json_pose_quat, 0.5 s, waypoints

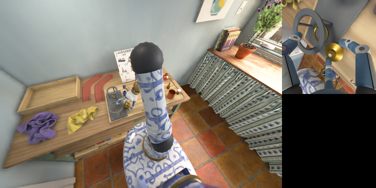R 402 71 75, 4 55 -84, -6 -83 -55, 82, tips 0 -76 145, 31 17 148, -31 17 147. Base. Camera 7 120 713, 55 -25 -80, -42 -91 0
{"arm": {"position": [0.402, 0.071, 0.075], "rotation": [0.287, -0.957, 0.032, -0.011], "gripper": 0.082, "thumb": [0.000, -0.076, 0.145], "index": [0.031, 0.017, 0.148], "middle": [-0.031, 0.017, 0.147]}, "base": [0.000, 0.000, 0.000]}

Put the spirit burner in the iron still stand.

{"arm": {"position": [0.405, 0.118, 0.071], "gripper": 0.067, "index": [0.025, 0.015, 0.146], "middle": [-0.026, 0.016, 0.146]}}
